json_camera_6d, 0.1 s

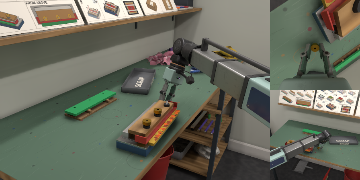R 121 46 1100, -33 93 15, -77 -17 -61, 26. Base. Camera 469, 3 -93 -36
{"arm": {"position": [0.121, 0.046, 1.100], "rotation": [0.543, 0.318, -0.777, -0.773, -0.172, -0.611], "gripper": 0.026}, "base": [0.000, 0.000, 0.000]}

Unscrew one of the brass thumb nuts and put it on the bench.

{"arm": {"position": [0.117, 0.054, 1.101], "rotation": [0.542, 0.320, -0.777, -0.826, 0.034, -0.563], "gripper": 0.020}, "base": [0.000, 0.000, 0.000]}
